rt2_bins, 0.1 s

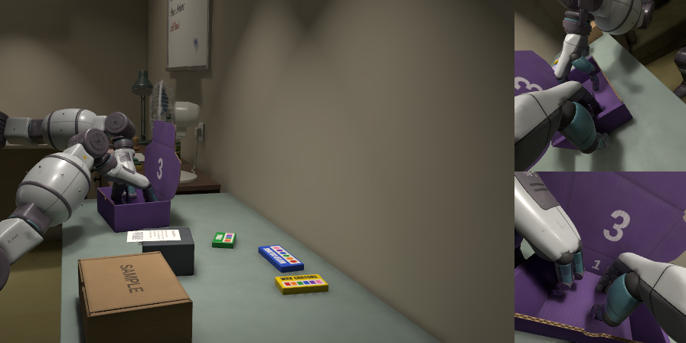R 680 -111 23, 8 11 -99, 92 -39 3, 30, tips 22 32 152, 30 80 153, 6 86 153. L 707 20 29, 1 7 -100, 23 97 7, 41, tips 22 -32 153, 30 -93 154, 6 -93 154. Base. Camera 10 -1364 416, 67 72 -18, 74 -67 4

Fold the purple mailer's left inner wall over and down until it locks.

0 128 128 128 128 128 128 222 128 128 128 128 128 128 128 128 128 128 128 128 128 128 128 173 128 128 128 128 128 128 128 128 128 128 128 128
